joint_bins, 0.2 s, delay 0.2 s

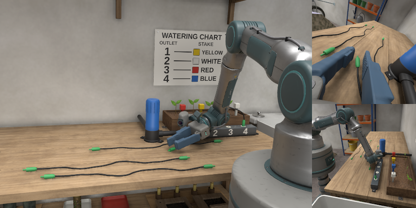R joints 9 68 86 60 84 21, 550 135 33, -28 91 -31, 95 30 4, 26. Torso joints 233. Base. Camera -401 451 405, 94 -25 -22, -25 -97 3

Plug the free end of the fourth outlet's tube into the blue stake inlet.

128 129 127 128 128 128 74 128 128 128 128
